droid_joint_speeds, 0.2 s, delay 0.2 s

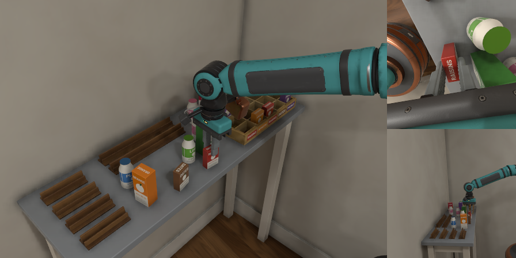R joints -29 -2 110 0 72 109, 553 277 62, 0 0 -100, 98 19 0, 22. Camera -95 701 685, 71 -40 -58, -49 -87 0

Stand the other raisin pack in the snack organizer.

[0.01, -0.02, -0.05, 0.00, 0.07, -0.01, 0.83]
